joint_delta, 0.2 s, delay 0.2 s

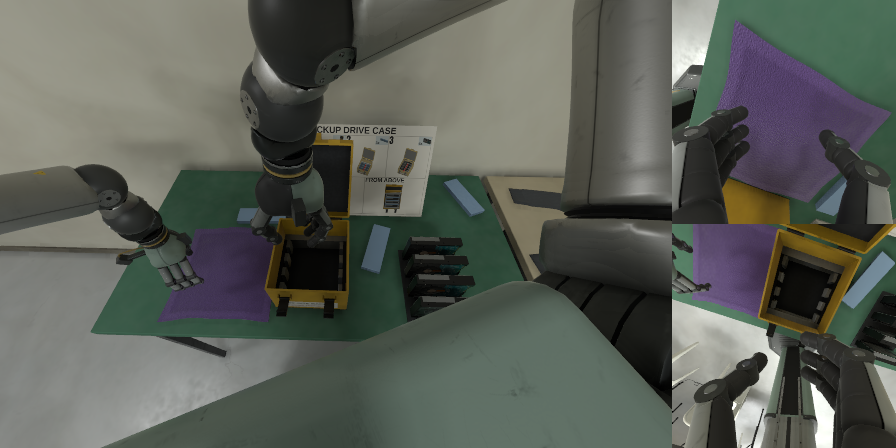R joints 128 25 -99 130 -67 28 -69, 362 -31 1148, 2 10 -99, 0 -100 -10, 37, tips 0 -28 145, 23 27 147, 0 27 147, -23 27 147. L joints 102 39 -126 100 -61 4 -29, 523 254 896, 0 0 -100, 100 4 0, 81, tips 0 51 145, 23 -49 147, 0 -49 147, -23 -49 147. Torso joints 788. Base. Head -20 55. Camera 122 -22 1504, 54 -20 -82, -34 -94 0

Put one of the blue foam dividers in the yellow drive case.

R501501502504500500503501t500500500i500500500m500500500r500500500 L501502500505499498503501t500500500i500500500m500500500r500500500 B573536370 E499500
